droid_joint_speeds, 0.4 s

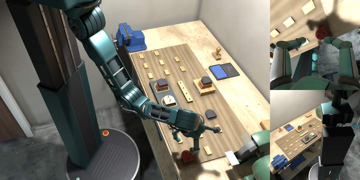R joints 15 27 88 42 -107 110, 526 -47 947, 0 0 -100, -33 -95 0, 59, tips 0 -38 152, 33 19 152, -33 19 152. Torso joints 750. Base. Camera 550 -613 1870, -28 60 -75, 91 41 -1

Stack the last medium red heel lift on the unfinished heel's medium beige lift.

[0.07, 0.06, -0.46, -0.05, 0.25, -0.32, 0.60, 0.000, 0.000, 0.000, 0.000, 0.000, 0.000, 0.000, 0.000, 0.000, 0.000, 0.000, 0.000, 0.000]
